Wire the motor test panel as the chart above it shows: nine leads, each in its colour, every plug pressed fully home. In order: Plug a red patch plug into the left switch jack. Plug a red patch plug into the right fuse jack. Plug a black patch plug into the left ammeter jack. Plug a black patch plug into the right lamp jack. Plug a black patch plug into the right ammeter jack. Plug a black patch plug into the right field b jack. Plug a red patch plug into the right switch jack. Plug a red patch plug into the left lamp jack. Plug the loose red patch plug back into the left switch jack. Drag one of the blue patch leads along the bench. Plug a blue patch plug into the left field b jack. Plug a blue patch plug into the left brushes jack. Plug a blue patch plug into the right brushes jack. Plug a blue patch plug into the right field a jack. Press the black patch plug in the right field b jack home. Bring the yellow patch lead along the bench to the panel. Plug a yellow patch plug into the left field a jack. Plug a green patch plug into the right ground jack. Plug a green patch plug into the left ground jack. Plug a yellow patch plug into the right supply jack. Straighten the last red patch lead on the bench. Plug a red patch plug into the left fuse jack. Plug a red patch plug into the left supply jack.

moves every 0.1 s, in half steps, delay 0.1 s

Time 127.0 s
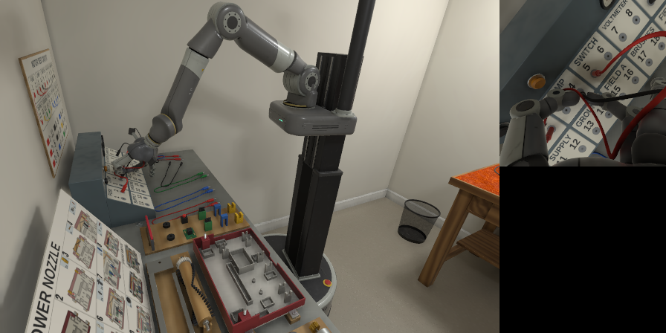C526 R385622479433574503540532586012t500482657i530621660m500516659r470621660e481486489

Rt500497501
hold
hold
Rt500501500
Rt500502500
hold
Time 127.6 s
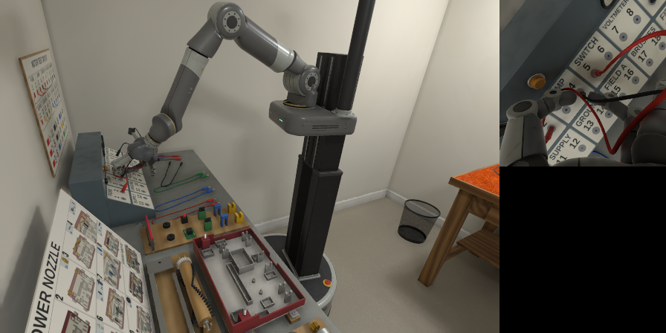C526 R385622479434575503540532586017t500478658i530624657m500519660r470624657e480486489

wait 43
R498498501
Rt500504500m500496500
R498500501t500505500m500495500
Rm500495500
Rt500504500m500495500
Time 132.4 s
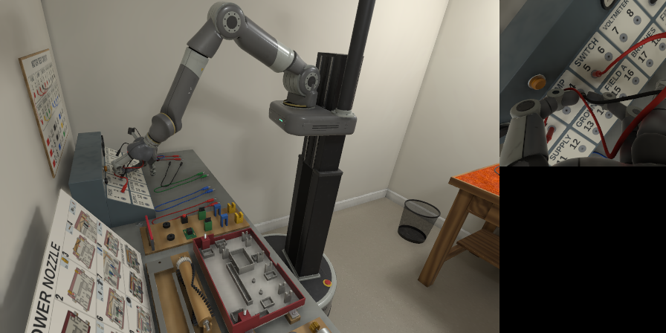C526 R385622479434575503540532586010t500482658i530624657m500515660r470624657e480486489

Rt500504500m500499500
Rt500504499
Rt500500499m500498499
Rt500506495i500497503m500487493r500497503
Rt500512492i500493506m500477486r500493506
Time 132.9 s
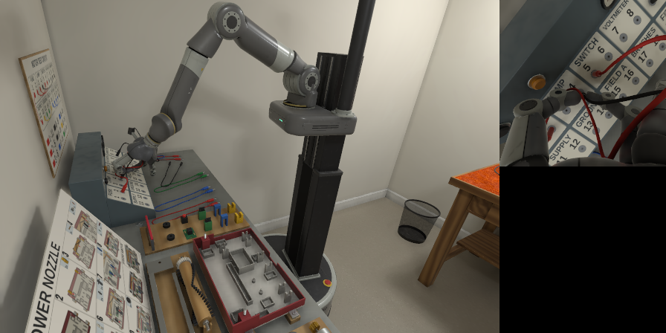C526 R385622479434575503540532586006t500485658i530624657m500514661r470624657e480486489

Rt500517488m500472480
R501500502i500492506r500492506
Rt500518488i500492506m500472480r500492506
Ri500492506r500492506
R500504500i500492505m500471480r500492505
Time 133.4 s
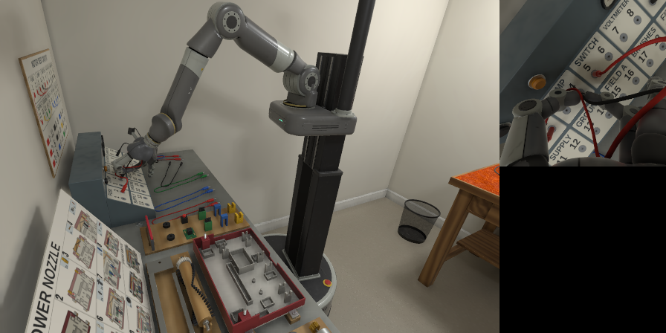C526 R385622479434575503540533586004t500485658i530614666m500513661r470614666e480486490

R497510499i500492505r500492505
R494516496i500492505r500493504
R491520496i500492505r500492504
R491524496
R489526497i500496502r500494503
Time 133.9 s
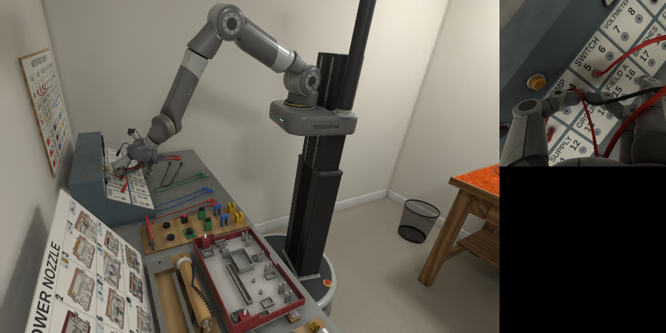C526 R385623478433574502540533586004t500485658i530602673m500513661r470602673e480487489

Rr500494503
R492518497
Ri500498500
hold
Ri500497501
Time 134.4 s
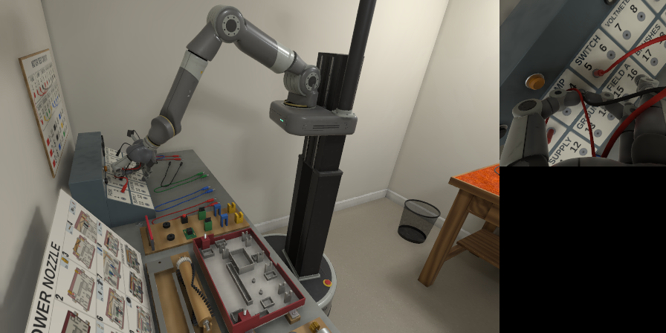C526 R384624478433574502540533586004t500485657i530598675m500513660r470595676e479488489

Ri500497501r500499500
hold
hold
hold
R498508501m500472481r500501500
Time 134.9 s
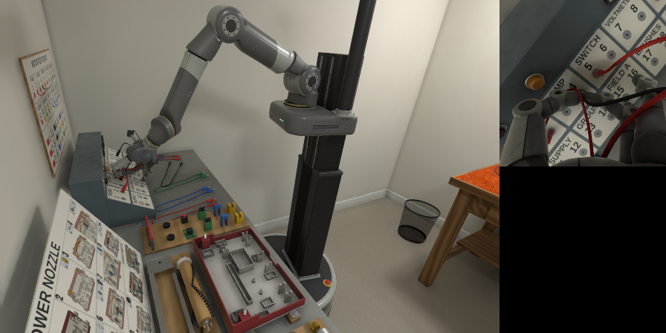C526 R384624478433575502540533586004t500485657i530595676m500512660r470594676e479488489

R502500504t500512493i500508497m500479487r500508496
R502498504t500501498i500520489m500495496r500517491
R504494503t500493500i500523486m500507500r500526484
R510488502t500492500i500518488m500509500r500521486
R518480500501502502500t500492501i500514489m500511501r500515489
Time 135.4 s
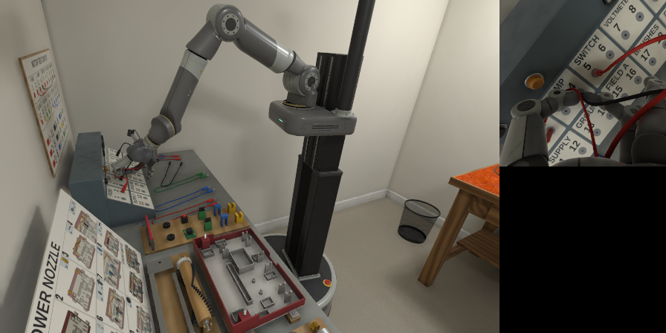C526 R385624479434575503540532586008t500483657i530614666m500513659r470615665e480487489

R531476491506506508500t500495500m500505500
R542474481513510516500t500499500
R553482468518514522500m500499500
R561492457520518526500
R566500448521518528500
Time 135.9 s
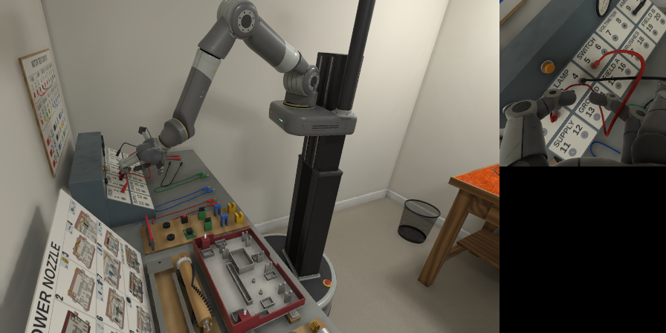C526 R396618474425565515543530585020t500477658i530624657m500521660r470624657e490484477

R567506443523518527500e569556406
R571508441521518523500
R571508441517514520500
R573506440513510516500
R568504445507508510500
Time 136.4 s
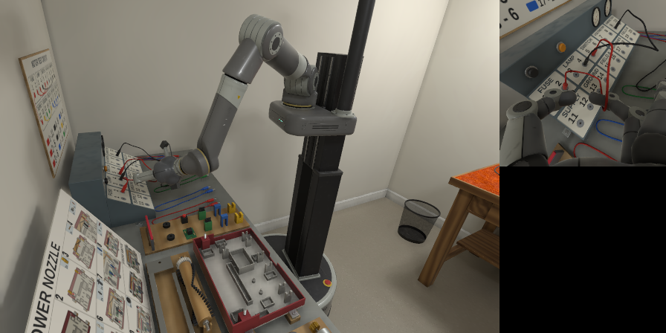C526 R414618459417544535549525584020t500478658i530625657m500520660r470625657e508497454

R544504467
R516502487
hold
Rm500499498
hold
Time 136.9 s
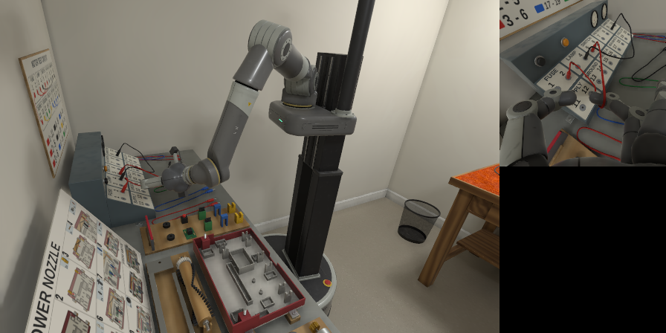C526 R421618454417541538550525583020t500478658i530625657m500521661r470625657e515500449

Rm500498498
hold
hold
Rm500498498
hold
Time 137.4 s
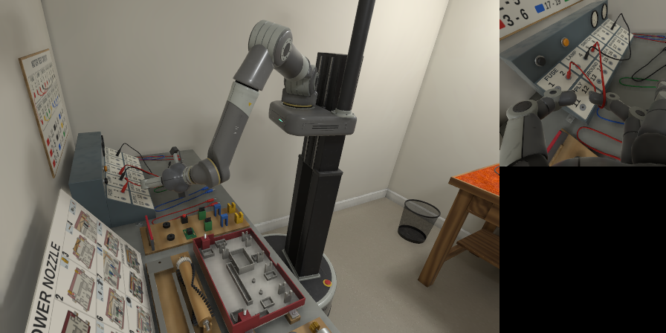C526 R421618453417541538550525583020t500478658i530625657m500521660r470625657e515500449

hold
hold
hold
hold
R506500504502504486500t500491500m500508499
R508498512504506469500t500484502m500519503
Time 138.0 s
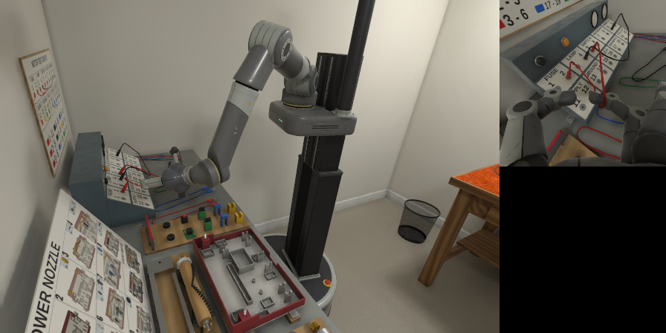C526 R422619454418542538551524583020t500477658i530625657m500520660r470625657e515500449

R507496514503508462500t500482509m500528514
R506498515501508463500t500482514m500527515
R506498515501508463500m500522513
R505496518503508462500m500511506
R503496519502508461500m500495501
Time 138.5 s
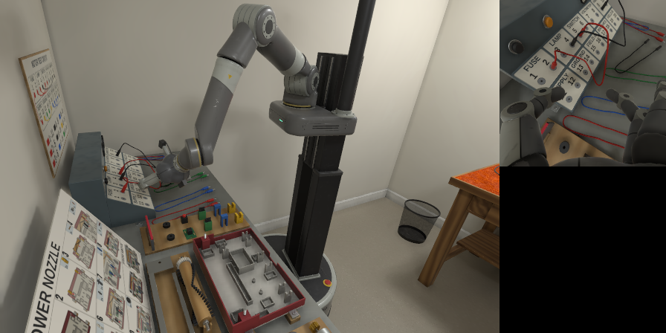C526 R424618458439565545560502580077t500455671i530625657m500556676r470625657e503489461

R503498519502508461500t500499501m500488498
R502498517503508462500t500501499
R503498519501508463500
R503498519501508463500
R501498520503508462500m500499500
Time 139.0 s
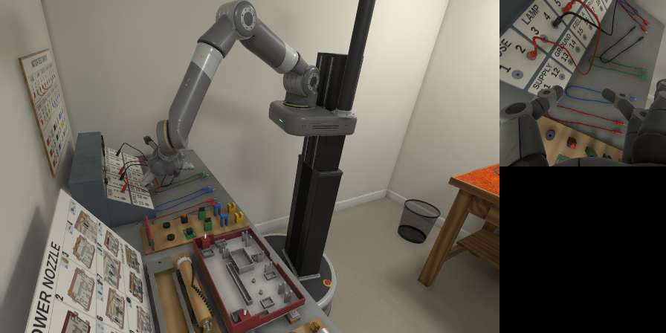C526 R426618463469581550562478575069t500453673i530625657m500546675r470625657e490486476

R503500519503508462500e444532553
R503500519503508462500e439542560
R502498521503508462500e441552557
R503498519503508462500e448560551
R505500518504508464500e452570547
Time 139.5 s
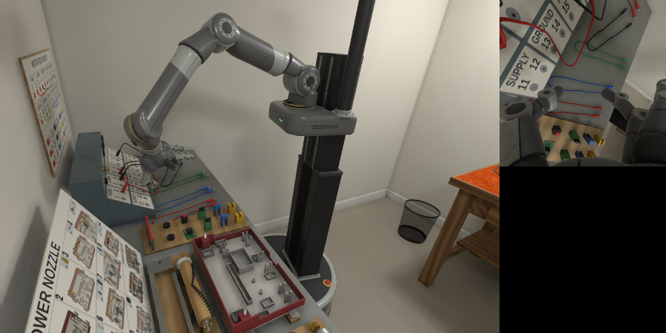C526 R428617467502584554555454570068t500454673i530625657m500545675r470625657e475495490

R505500518503506467500e451580554
R504490516502504479500e466554549
R507476514e487508531
R517462516502502499500e499472530
R523452522e502456535
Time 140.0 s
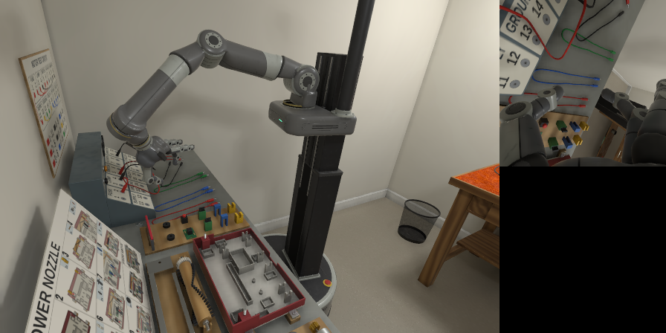C526 R430613471520581555547443568068t500454673i530625657m500545675r470625657e465508502

R522450529e505454540
R522448529e504458543
R524446528e503464546
R523448527e504468547
R514466520e502484530
